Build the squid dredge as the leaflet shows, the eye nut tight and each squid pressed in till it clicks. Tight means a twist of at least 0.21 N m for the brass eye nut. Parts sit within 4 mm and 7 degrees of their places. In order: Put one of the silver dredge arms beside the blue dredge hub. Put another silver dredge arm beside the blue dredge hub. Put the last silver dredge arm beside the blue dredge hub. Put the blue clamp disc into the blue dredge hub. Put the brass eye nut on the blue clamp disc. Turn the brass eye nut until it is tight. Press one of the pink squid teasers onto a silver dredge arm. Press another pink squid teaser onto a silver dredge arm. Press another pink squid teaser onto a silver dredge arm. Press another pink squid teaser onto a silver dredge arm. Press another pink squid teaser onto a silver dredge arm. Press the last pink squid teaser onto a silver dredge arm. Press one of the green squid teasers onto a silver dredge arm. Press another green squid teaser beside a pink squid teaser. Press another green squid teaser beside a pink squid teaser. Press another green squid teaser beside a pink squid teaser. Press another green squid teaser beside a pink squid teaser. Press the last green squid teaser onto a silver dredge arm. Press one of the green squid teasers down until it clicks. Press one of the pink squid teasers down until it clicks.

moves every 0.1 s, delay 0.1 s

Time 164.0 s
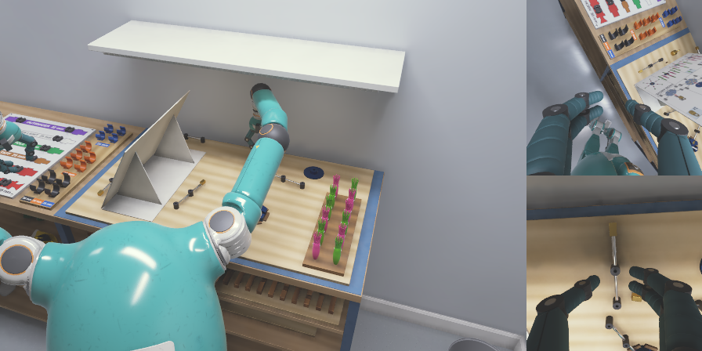C538 R499730584501600500595499468038t500472646i512528646m488527647e508669510 L342664477492591540576480562030t500524646i512477647m488477647e293653423

R500523500t500505500i500495500m500495500
R500515500t500505500i500496500m500495500
R500507500t500505500i500496500m500495500
Rt500505500i500496500m500495500
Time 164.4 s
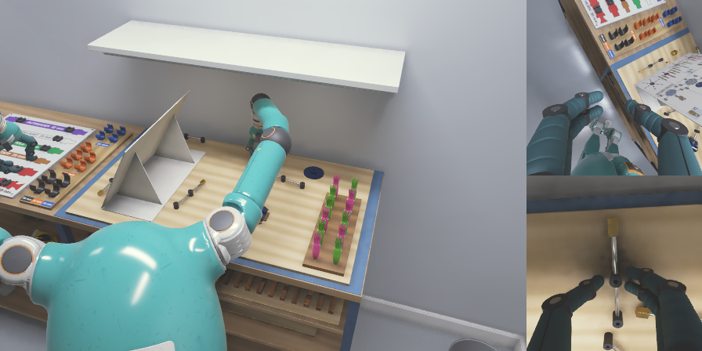C538 R499739584501600500595499468027t500478645i512522646m488521647e510673510 L342664477492591540576480562030t500524646i512477647m488477647e293653423

Rt500505500i500496500m500495500
Rt500505500i500496500m500495500
Rt500505500i500496500m500495500
Rt500505500i500496500m500495500
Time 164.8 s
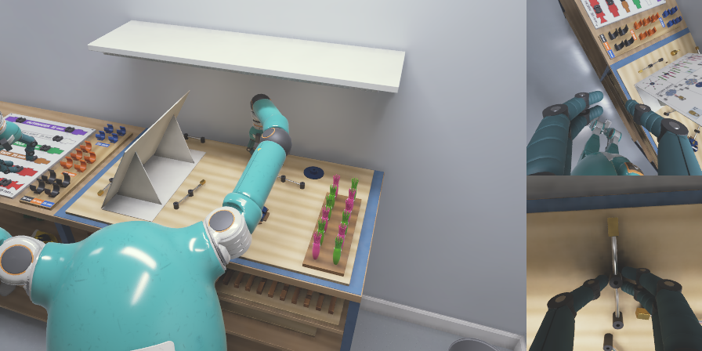C538 R499739584501600500595500468016t500484645i512518646m488516647e510673510 L342664477492591540576480562030t500524646i512477647m488477647e293653423

Rt500505500i500496500m500495500
Rt500500499i500496500m500499500
Rt500499499i500495500
Rt500506498i500497499m500495498
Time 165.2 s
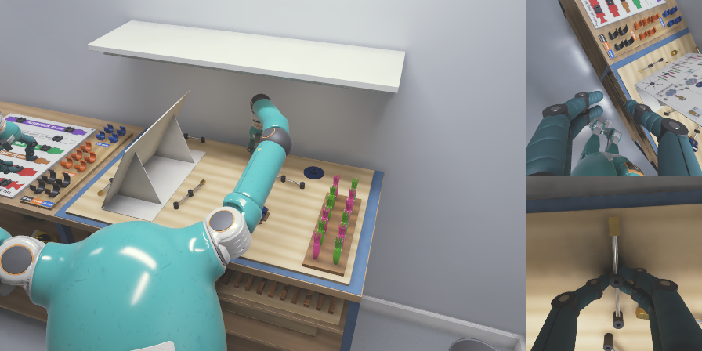C538 R499739584501600500595500468011t500486646i512514647m488513647e510673510 L342664477492591540576480562030t500524646i512477647m488477647e293653423

Rt500515495i500493497m500489496
Rt500516494i500493497m500488496
Rt500516493i500490496m500487495
Rt500516493i500489495m500486494
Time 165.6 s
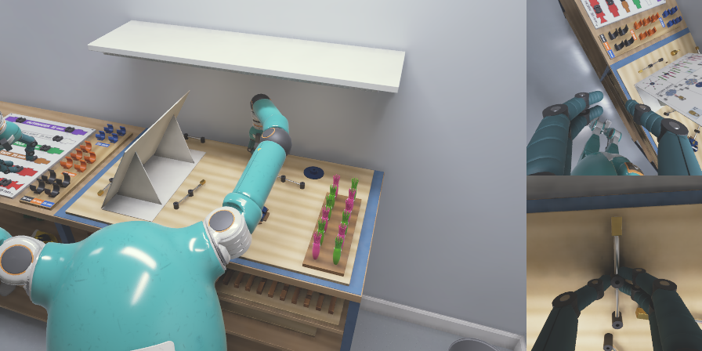C538 R499739584501600500595500468008t500489645i512514646m488512647e510673510 L342664477492591540576480562030t500524646i512477647m488477647e293653423

hold
Rt500515493
Ri500488495
R500499500
R500491500
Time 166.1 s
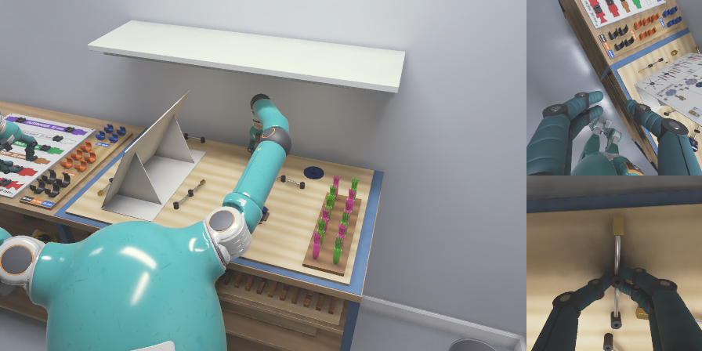C538 R499739584501600500595500468007t500489645i512514646m488512647e510673510 L342664477492591540576480562030t500524646i512477647m488477647e293653423

R500482499500498500500
R501479492500490500500
R502481484500481500500t500516492i500487495m500485494
R504487477499473500500t500518491i500486494m500484493
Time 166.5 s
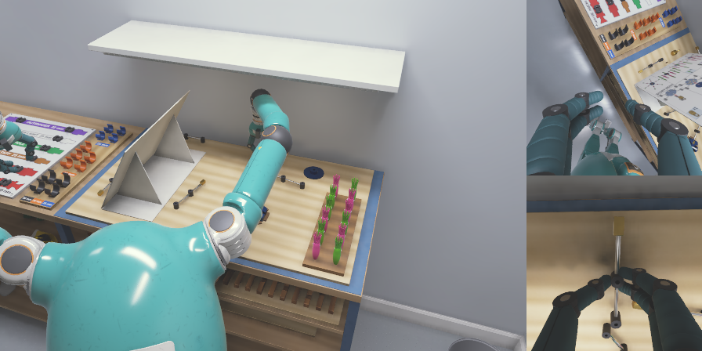C538 R499733583500600500597500475007t500489645i512514646m488512647e511670509 L342664477492591540576480562030t500524646i512477647m488477647e293653423

R505493473499467500500t500520489i500484493m500482492e526487480
R505496472499464500500t500521489i500483493
R505497472499463500500i500483492
R506499474500463500500i500482492
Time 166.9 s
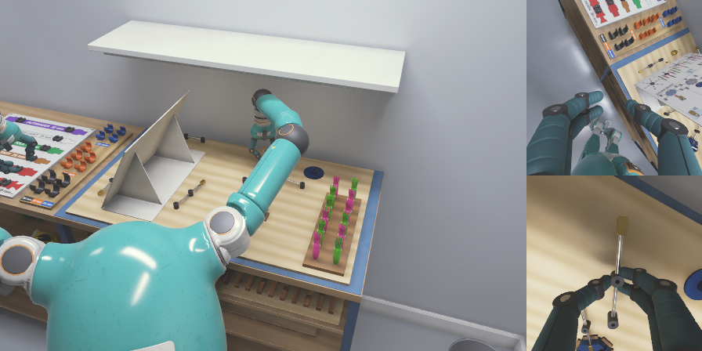C538 R501729572501600500598499521006t500490645i512514646m488511646e523665500 L342664477492591540576480562030t500524646i512477647m488477647e293653423

R506501475500463500500
R506501475499463500500
R507502474499463500500
R507501474499463501500
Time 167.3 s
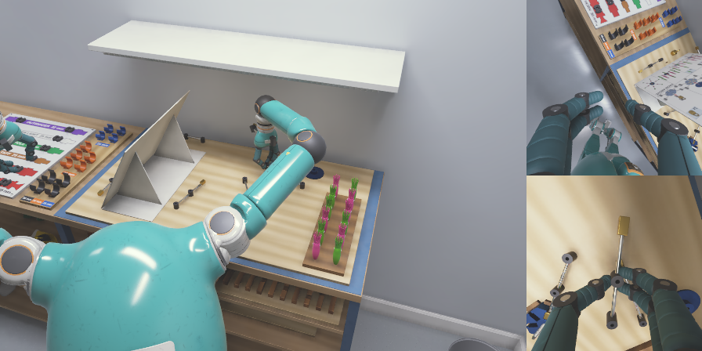C538 R504729560501600500571500570006t500490645i512514646m488511646e533665492 L342664477492591540576480562030t500524646i512477647m488477647e293653423

R507501474499463500500e517500480
R507501474499463500500e515500481
R506500474500463500500e515502480
R507500473500462500500
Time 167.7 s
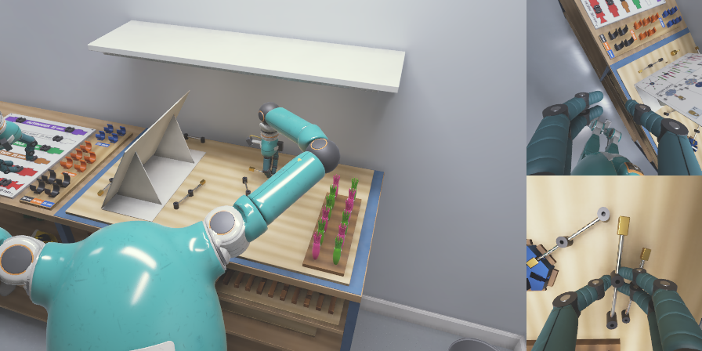C538 R507729549500600499522501597006t500490645i512514646m488511646e541666483 L342664477492591540576480562030t500524646i512477647m488477647e293653423

R506499473499462500500
R506500473499463500500
R505500473499464500500
R505501475499468500500
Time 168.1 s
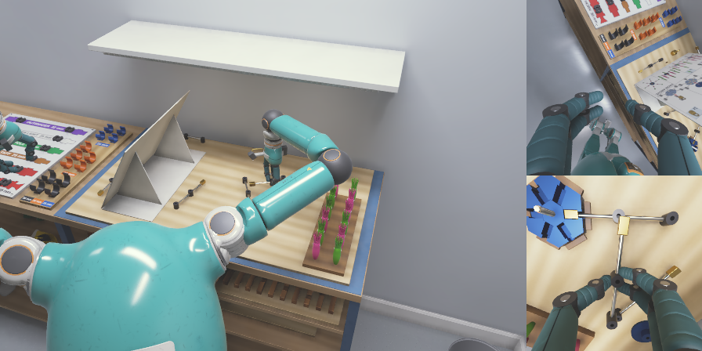C538 R510729537501600499466501594006t500490645i512514646m488511646e548668473 L342664477492591540576480562030t500524646i512477647m488477647e293653423

R504503479500473501500
R502510486500481501500
R501514492499489500500
R500510497
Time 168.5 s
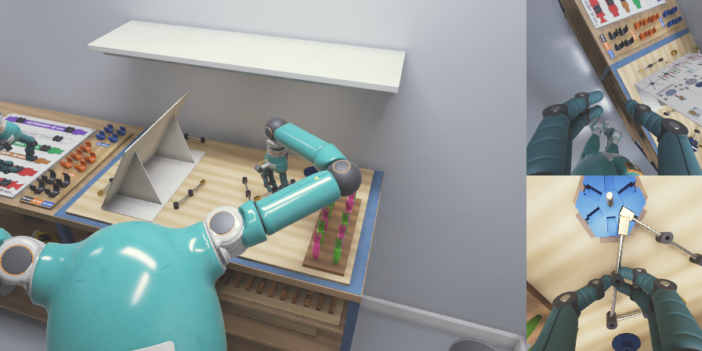C538 R511731528500600499432500573006t500490645i512514646m488510646e552670465 L342664477492591540576480562030t500524646i512477647m488477647e293653423

R500503499
R500500500500500500500
R500500500
hold
hold
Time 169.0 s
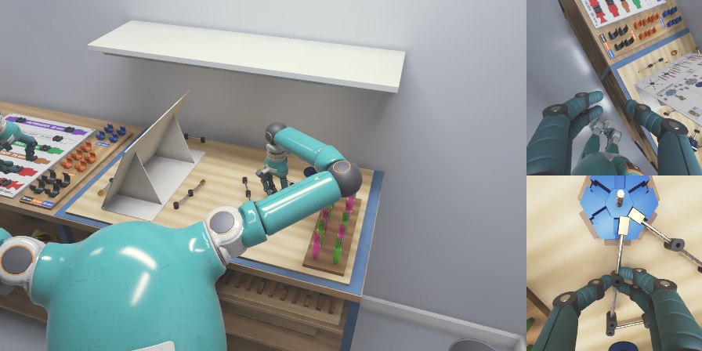C538 R511734527500600499429501570006t500490645i512514646m488510646e552670465 L342664477492591540576480562030t500524646i512477647m488477647e293653423

R500502500503495503500
R501505500505491505500
R501506499503494504500
R500505500t500520490i500481491
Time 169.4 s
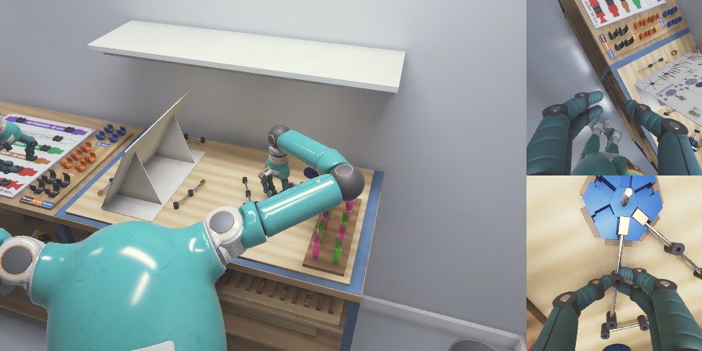C538 R511736527496600503424495565006t500490645i512514646m488510646e553671462 L342664477492591540576480562030t500524646i512477647m488477647e293653423

R500505500
R500506500
R500506500
R500505500
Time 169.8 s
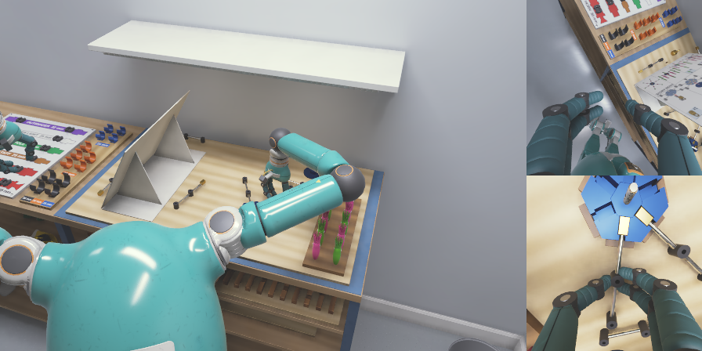C538 R511738527495600503424494564006t500489645i512514646m488510646e553671462 L342664477492591540576480562030t500524646i512477647m488477647e293653423

hold
R500501500
hold
hold
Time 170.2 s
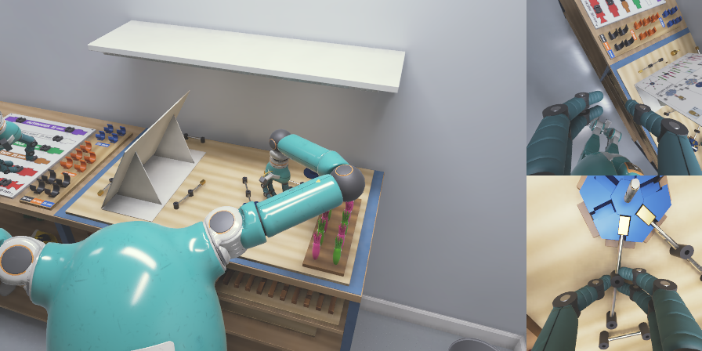C538 R511739527495600503424494564006t500489645i512514646m488510646e553671462 L342664477492591540576480562030t500524646i512477647m488477647e293653423

R500500500t500515493i500486494m500488495
Rt500505498i500495498m500496498
Rt500499500i500501500m500501500
Rt500498500i500502500m500502500
R500500500t500497500i500503500m500503500
Rt500496500i500504500m500504500
Rt500495500i500504500m500506500
hold
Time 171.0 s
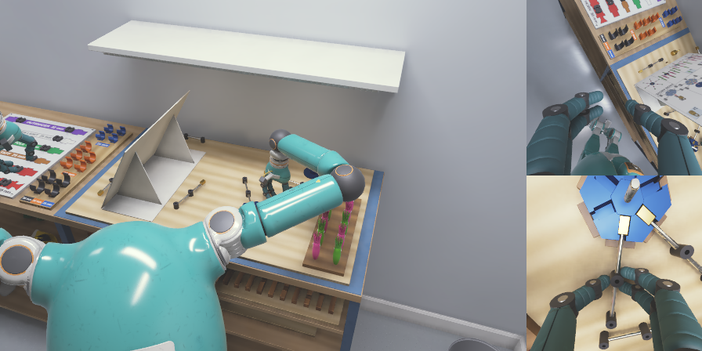C538 R511739527495600503424494564013t500485645i512517646m488514647e553671462 L342664477492591540576480562030t500524646i512477647m488477647e293653423

R500496500t500493500i500505500m500507500
R500486500t500487500i500512500m500513500
R501478502500503500500i500509500
R502474507499511500500
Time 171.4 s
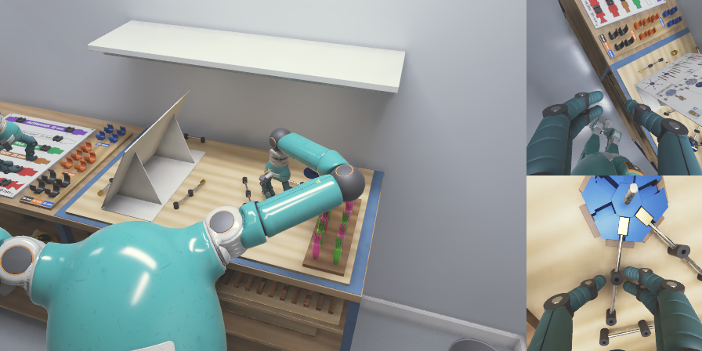C538 R511736527495600503424494564028t500477645i512523646m488522647e553671462 L342664477492591540576480562030t500524646i512477647m488477647e293653423

R504476514499521500500
R506485521498531500500
R507493525497537500500
R507496527498539499500
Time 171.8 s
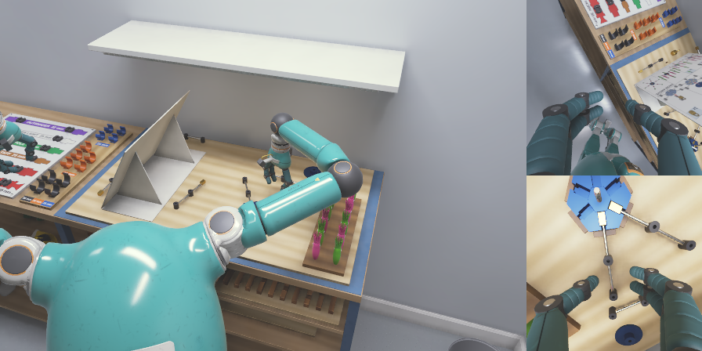C538 R513727533496600502446496584043t500470645i512529646m488530647e552670466 L342664477492591540576480562030t500524646i512477647m488477647e293653423

R508498527498540499500e489494519
R508499527499540499500e488493520
R507497526499538499500e488494518
R507499522499534499500
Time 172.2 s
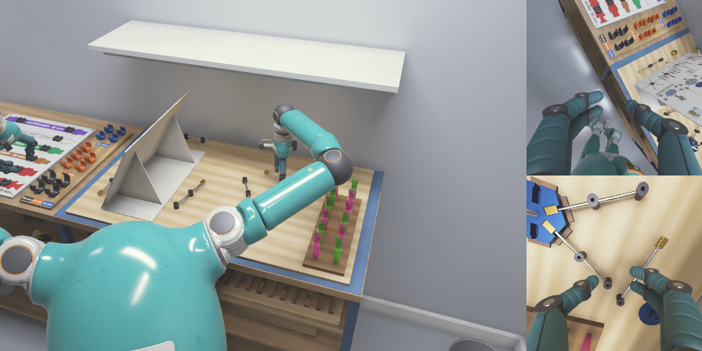C538 R516725544498600501503499600043t500470645i512529646m488530647e547667475 L342664477492591540576480562030t500524646i512477647m488477647e293653423

R506499519499529499500
R504499515500523499500
R502499510500515499500
R501500504500507500500
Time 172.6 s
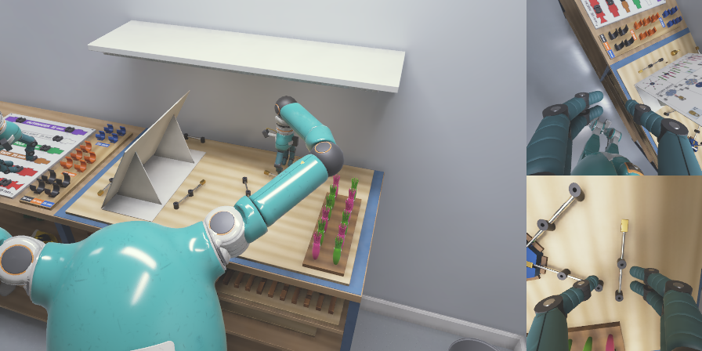C538 R519725553500600500546500589043t500470645i512529646m488530647e542666482 L342664477492591540576480562030t500524646i512477647m488477647e293653423

R500500501
hold
hold
R499509503500499499500t500505500i500495500m500495500
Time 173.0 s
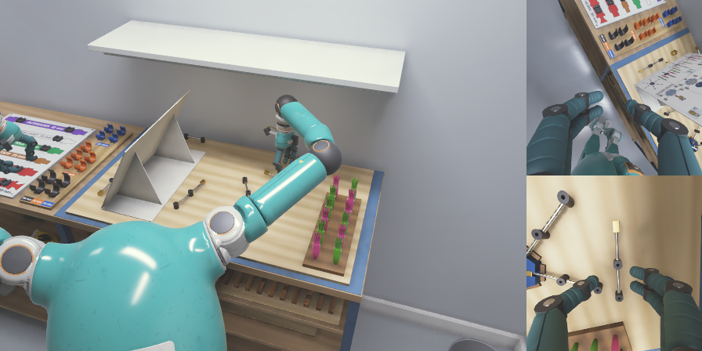C538 R519725554500600500552500586043t500470645i512529646m488530647e541666483 L342664477492591540576480562030t500524646i512477647m488477647e293653423

R499519506
R499525505m500495500
R500527502t500505500i500495500m500495500
R500522500t500504500i500495500m500495500
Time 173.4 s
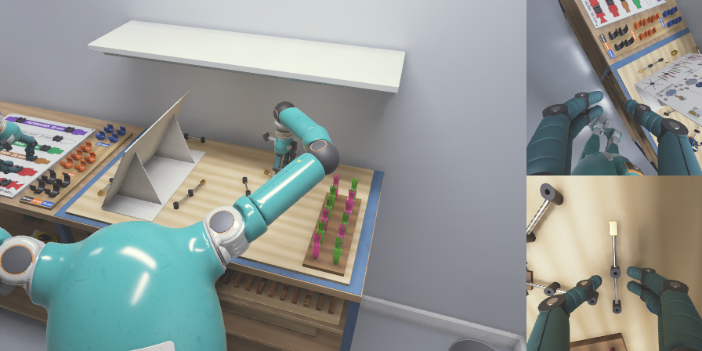C538 R519733556501600500551500586034t500474645i512525646m488525647e540668484 L342664477492591540576480562030t500524646i512477647m488477647e293653423

R500515499t500505500i500495500m500495500
R499507500t500504500i500495500m500495500
R500502500t500504500i500495500m500495500
Rt500504500i500495500m500495500
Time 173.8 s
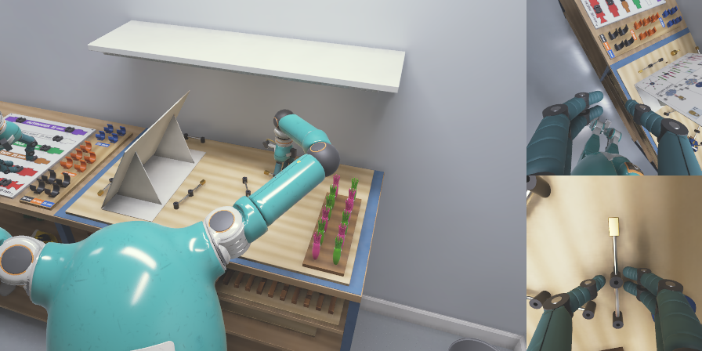C538 R519739556501600500551500586023t500480645i512519646m488519647e541669485 L342664477492591540576480562030t500524646i512477647m488477647e293653423

Rt500504500i500495500m500495500
Rt500504500i500495500m500495500
Rt500504500i500495500m500495500
Rt500504500i500495500m500495500
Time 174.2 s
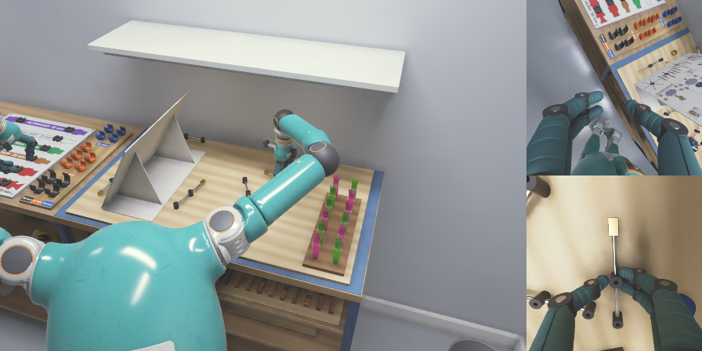C538 R519739556501600500551500586013t500484645i512514647m488514647e541669485 L342664477492591540576480562030t500524646i512477647m488477647e293653423

Rt500499500i500498500m500495500
Rt500508497i500494498m500494498
Rt500517492i500488494m500488494
R500499500t500521490i500486493m500487493
R500490500t500519491
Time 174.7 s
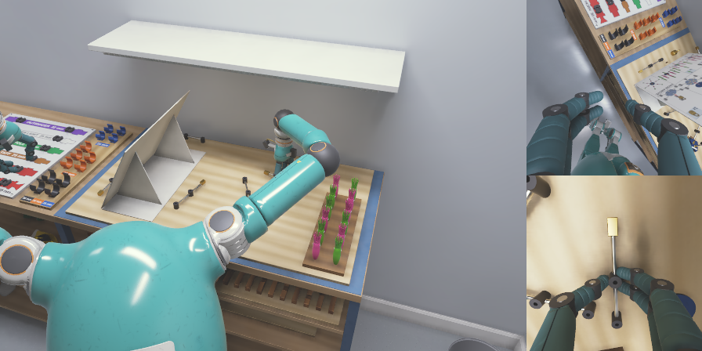C538 R519739556501600500551500586008t500486645i512511646m488511647e541669485 L342664477492591540576480562030t500524646i512477647m488477647e293653423

R499481499501498500500t500519491i500485494m500486494e500493497
R495480496500489500500i500485493m500485493e500492496
R489484492500479500500t500520490i500483493m500484493
R484490489500471500500t500521489i500482492m500483492
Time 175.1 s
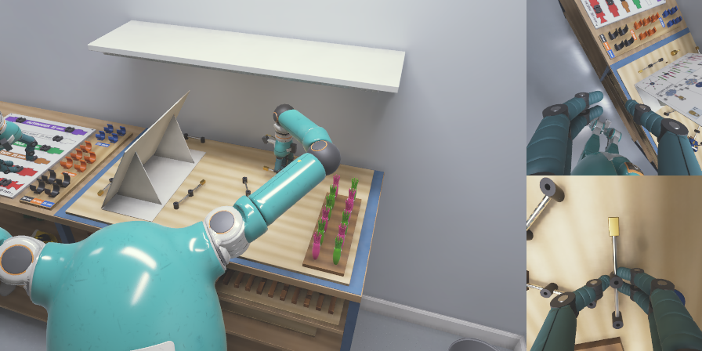C538 R518733555500600500545499589007t500487645i512511646m488511646e541667484 L342664477492591540576480562030t500524646i512477647m488477647e293653423

R482494487499465500500
R481496486499463500500
R480497486500462501500
R480498486500462501500
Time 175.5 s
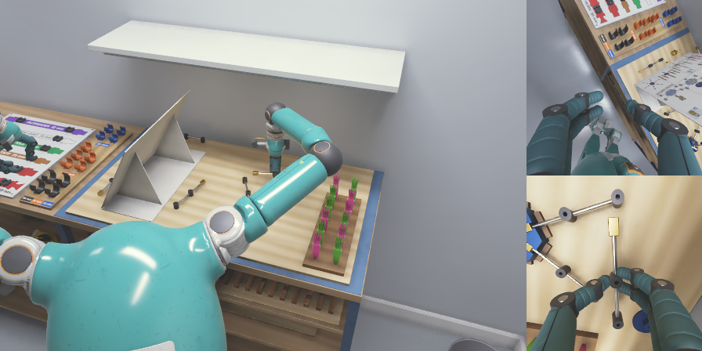C538 R510729550500600500497500600006t500488644i512511646m488511646e542667482 L342664477492591540576480562030t500524646i512477647m488477647e293653423

R480498486499462500500
R480498486500462500500e499496499
R479500486500462500500
R479500486500462500500
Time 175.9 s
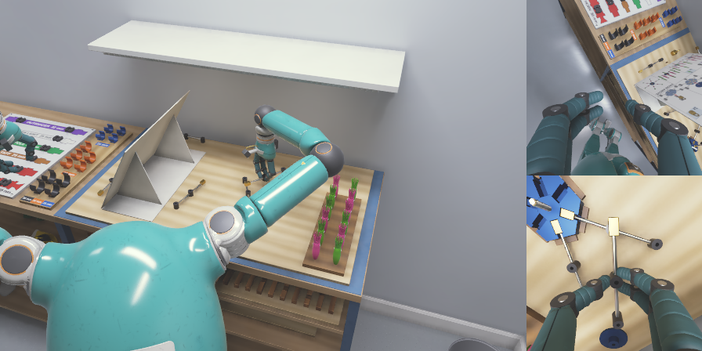C538 R502729543500600500443500582006t500488644i512511646m488511646e542666481 L342664477492591540576480562030t500524646i512477647m488477647e293653423

R478500486500462500500
R478500486500462500500
R477500486500462500500
R477499486499462501500
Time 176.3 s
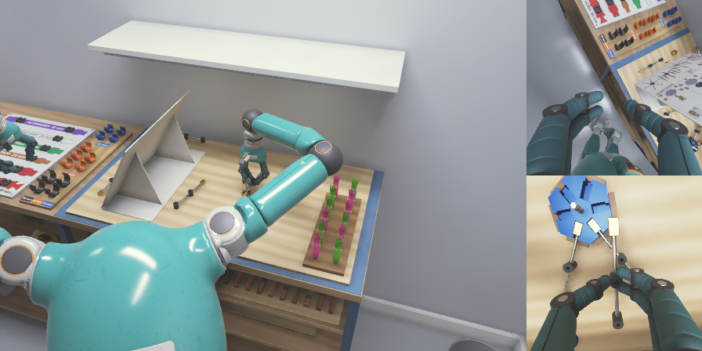C538 R492729537500600500407500537006t500488644i512511646m488511646e542666482 L342664477492591540576480562030t500524646i512477647m488477647e293653423

R476499487499462501500e494495506
R476499487500462500500e493493506
R476499487501462500500
R477500487500462500500
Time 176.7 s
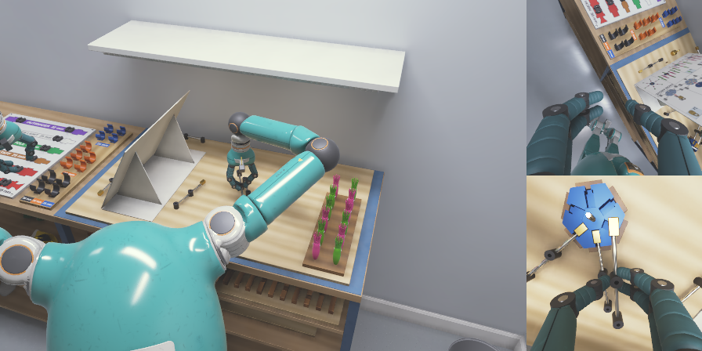C538 R482728531500600499402499480006t500488644i512511646m488511646e539664484 L342664477492591540576480562030t500524646i512477647m488477647e293653423

R479501487500462500500
R482501486500463501500
R486501485500464501500
R491503485500466500500
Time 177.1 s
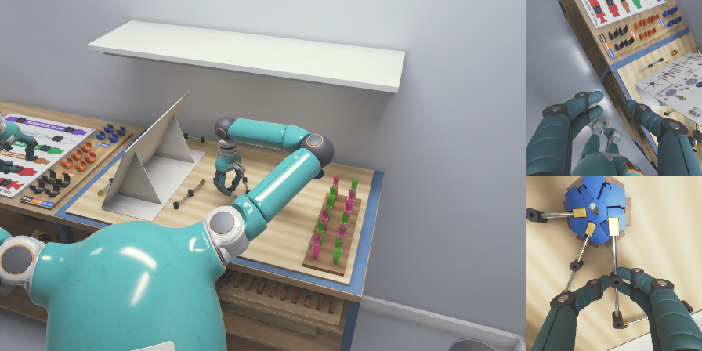C538 R472729525500600499429499430006t500488644i512511646m488511646e537664487 L342664477492591540576480562030t500524646i512477647m488477647e293653423

R496505487500471500500e500499499
R499509491500480500500
R500513494500489500500
R500511497500495500500
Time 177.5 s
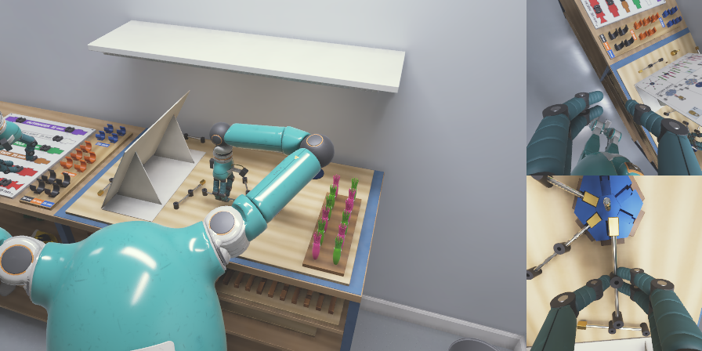C538 R470731520500600499464499407006t500488644i512511646m488511646e537664487 L342664477492591540576480562030t500524646i512477647m488477647e293653423

hold
hold
hold
R501502503497501501500
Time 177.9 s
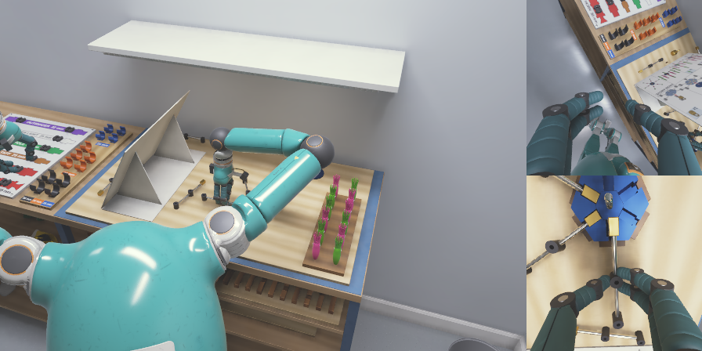C538 R470734519500600499469499405006t500488644i512511646m488511646e537665488 L342664477492591540576480562030t500524646i512477647m488477647e293653423

R502505505495501502500
R501506503
R500505501
R500506500
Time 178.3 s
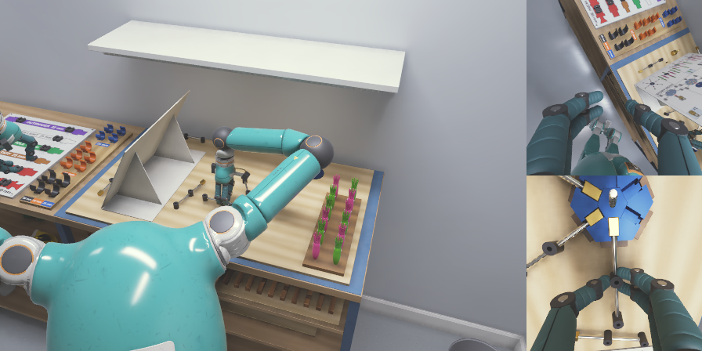C538 R470736520498600495468494405006t500488644i512511646m488511646e537666488 L342664477492591540576480562030t500524646i512477647m488477647e293653423

R500506500
R500506500
R500505500
R500503500
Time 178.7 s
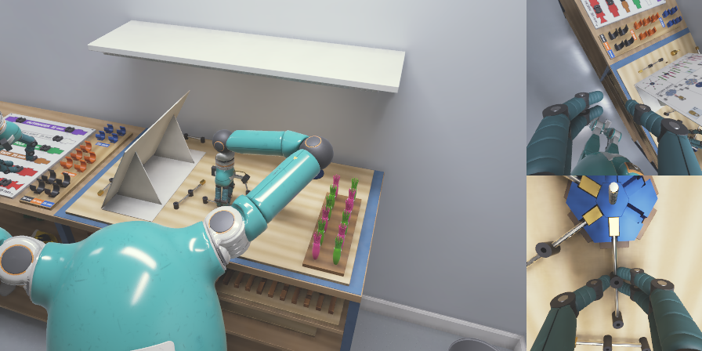C538 R470738520498600495468494405006t500488644i512511646m488511646e536667489 L342664477492591540576480562030t500524646i512477647m488477647e293653423

hold
hold
Rt500515493i500486494m500487494
R500499500t500505498i500495498m500495498
Rt500499500i500501500m500501500
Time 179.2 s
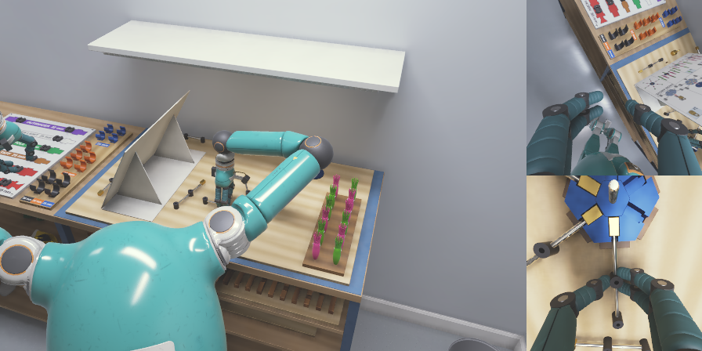C538 R470739520498600495468495405006t500488644i512511646m488511646e536667489 L342664477492591540576480562030t500524646i512477647m488477647e293653423

Rt500498500i500502500m500502500
Rt500497500i500503500m500503500
Rt500497500i500504500m500504500
Rt500497500i500504500m500504500
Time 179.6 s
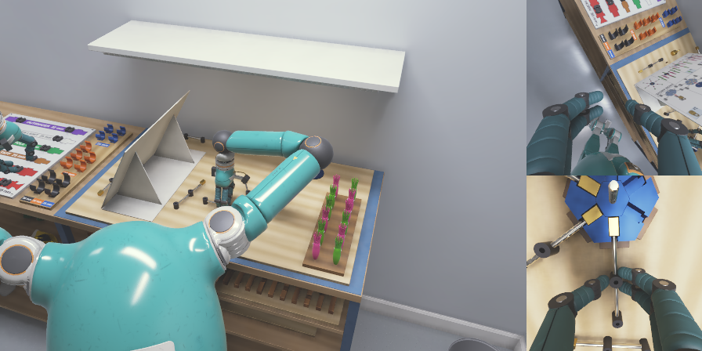C538 R470739520498600495468495405012t500484645i512513647m488513646e536667489 L342664477492591540576480562030t500524646i512477647m488477647e293653423

Rt500499500i500504500m500504500
R500497500t500496500i500506500m500506500
R500490500t500488500i500513500m500513500
R500482498
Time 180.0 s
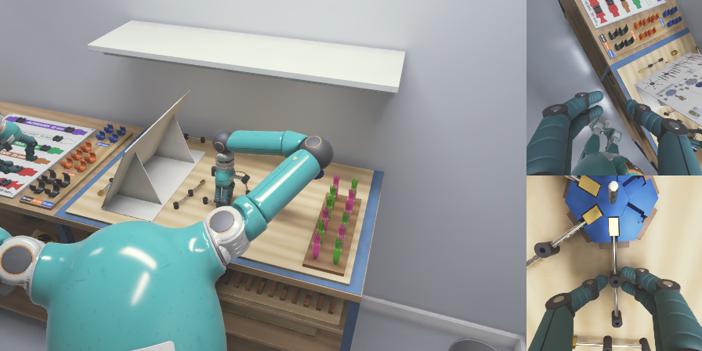C538 R470738520498600495468494405019t500482645i512518647m488518646e536667489 L342664477492591540576480562030t500524646i512477647m488477647e293653423

R501478491t500491500
R502481481
R503491471
R503501465
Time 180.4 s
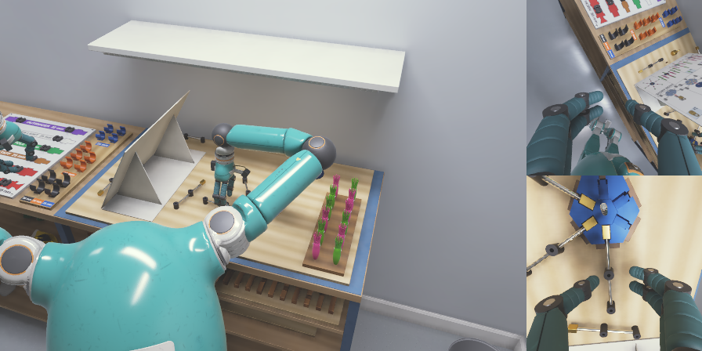C538 R471730516498600495468495405042t500470645i512529647m488529647e538665486 L342664477492591540576480562030t500524646i512477647m488477647e293653423

R503505470
R502505479
R501503489
hold
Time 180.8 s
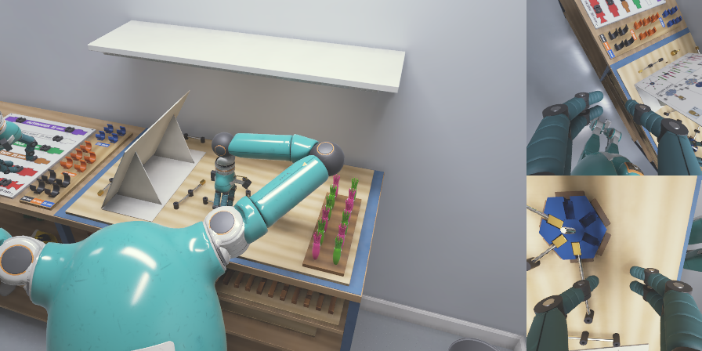C538 R472731503498600495468495405043t500470645i512530647m488529647e543666480 L342664477492591540576480562030t500524646i512477647m488477647e293653423

hold
hold
B500501497
B500504491
